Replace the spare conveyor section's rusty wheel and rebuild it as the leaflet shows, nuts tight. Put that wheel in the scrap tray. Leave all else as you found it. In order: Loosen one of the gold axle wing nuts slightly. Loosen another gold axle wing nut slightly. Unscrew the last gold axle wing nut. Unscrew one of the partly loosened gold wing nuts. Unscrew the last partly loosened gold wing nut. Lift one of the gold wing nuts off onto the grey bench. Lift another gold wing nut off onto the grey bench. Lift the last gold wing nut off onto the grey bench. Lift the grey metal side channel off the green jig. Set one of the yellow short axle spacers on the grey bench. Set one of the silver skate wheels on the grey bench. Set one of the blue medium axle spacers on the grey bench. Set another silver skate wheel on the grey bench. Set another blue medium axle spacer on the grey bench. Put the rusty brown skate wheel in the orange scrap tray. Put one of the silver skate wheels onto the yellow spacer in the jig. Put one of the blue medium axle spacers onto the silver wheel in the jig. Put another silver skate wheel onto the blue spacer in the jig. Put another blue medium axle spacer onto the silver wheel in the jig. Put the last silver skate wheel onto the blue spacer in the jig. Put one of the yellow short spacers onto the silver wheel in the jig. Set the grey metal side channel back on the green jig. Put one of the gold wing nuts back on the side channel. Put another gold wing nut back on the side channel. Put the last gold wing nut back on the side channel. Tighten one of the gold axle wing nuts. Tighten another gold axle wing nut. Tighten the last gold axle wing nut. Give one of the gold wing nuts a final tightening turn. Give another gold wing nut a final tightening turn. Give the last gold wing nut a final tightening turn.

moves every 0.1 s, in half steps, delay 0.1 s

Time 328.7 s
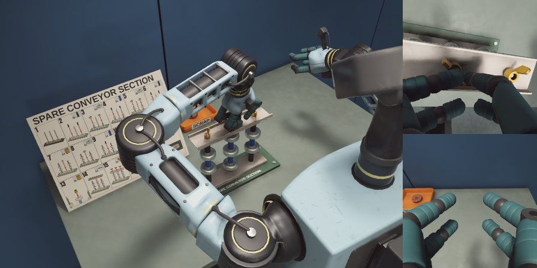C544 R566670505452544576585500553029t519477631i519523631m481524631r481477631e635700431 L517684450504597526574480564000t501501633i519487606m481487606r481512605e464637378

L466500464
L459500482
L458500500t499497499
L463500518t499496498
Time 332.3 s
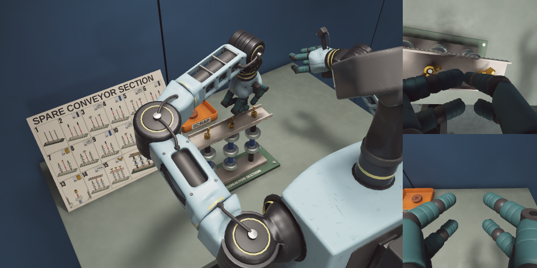C544 R566670505452544576585500553029t519477631i519523631m481524631r481477631e635700431 L522677460505597524574480564000t501500632i519487606m481487606r481512605e473634385

L506538506
L506532506
L513518513
L525506515
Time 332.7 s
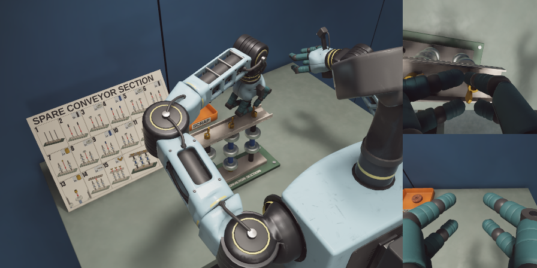C544 R566670505452544576585500553029t519477631i519523631m481524631r481477631e635700431 L524683463504597525574480564000t501500632i519487606m481487606r481512605e476637388

L533500514
L538498500t500500501
L539498486t500501501
L532498470t499502501
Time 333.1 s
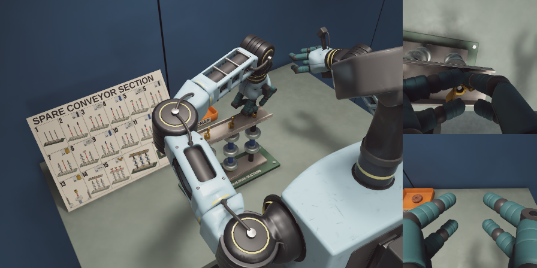C544 R566670505452544576585500553029t519477631i519523631m481524631r481477631e635700431 L529684466504597525574480564000t502498631i519487606m481487606r481512605e481637391

L522498457t499503501
L505498450t498503501
L489500449
L474500458t499501499
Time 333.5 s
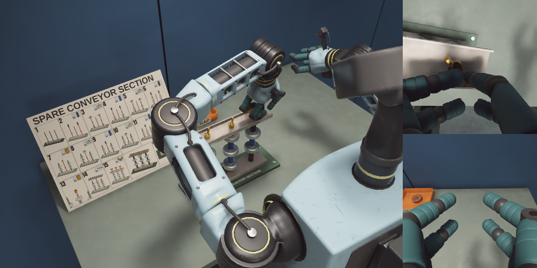C544 R566670505452544576585500553029t519477631i519523631m481524631r481477631e635700431 L534684460504596526574479564000t502501633i519487606m481487606r481512605e479636390

L464500470t499498498
L459498490t500497498
L460498506
L467498524t499496498
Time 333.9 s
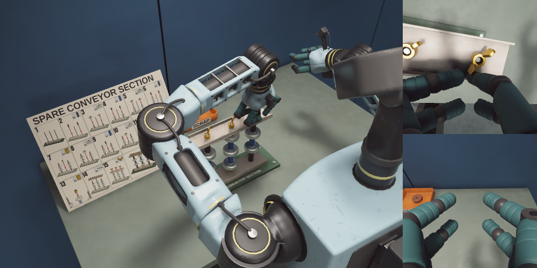C544 R566670505452544576585500553029t519477631i519523631m481524631r481477631e635700431 L529684455505596526574479564000t501504633i519487606m481487606r481512605e473636386

L476500537
L491500544t499496499
L507502546t499498499
L524500537
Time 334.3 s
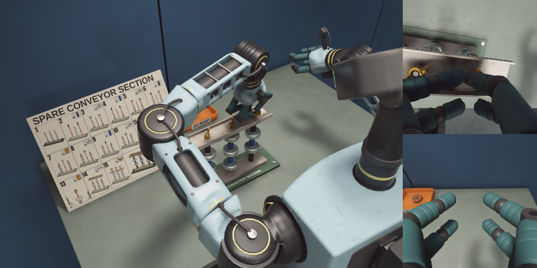C544 R566670505452544576585500553029t519477631i519523631m481524631r481477631e635700431 L524683460505597525574480564000t501498631i519487606m481487606r481512605e474637387

L537500526
L542498504t499504501
L541498488t499505502
L532498470t499505502
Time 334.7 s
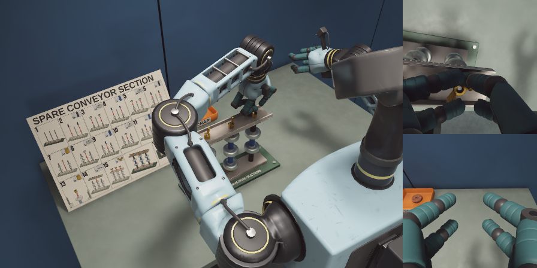C544 R566670505452544576585500553029t519477631i519523631m481524631r481477631e635700431 L529684466505597525574480564000t501495630i519487606m481487606r481512605e481637391

L522498457t499505502e488490491
L507498450t499504501e475488483
L489498449
L474498456
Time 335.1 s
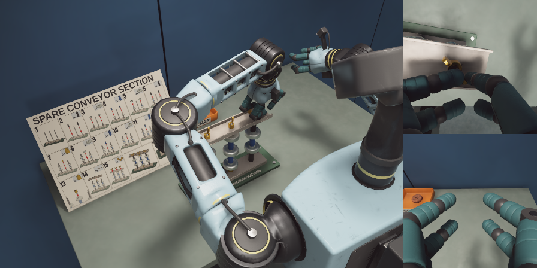C544 R566670505452544576585500553029t519477631i519523631m481524631r481477631e635700431 L534684460504596526574479564000t501502633i519487606m481487606r481512605e479636390

L462498468t499497499
L459500488
L460500506t500495498
L467500522
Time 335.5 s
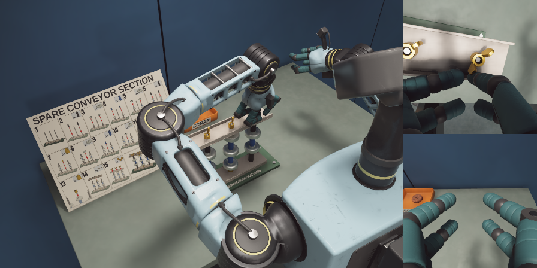C544 R566670505452544576585500553029t519477631i519523631m481524631r481477631e635700431 L530684455505596526574479564002t501505634i519487606m481487606r481512605e473635385

L476500535
L489500543t500495498
L505500546
L522500539
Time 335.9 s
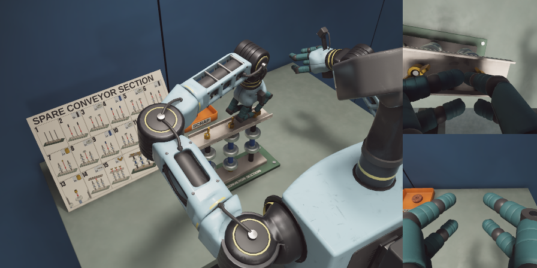C544 R566670505452544576585500553029t519477631i519523631m481524631r481477631e635700431 L524684460505597525574480564000t501498632i519487606m481487606r481512605e474636386

L537500526t499502500
L542500506t499503501
L543498488t499504501
L534498472t499505502
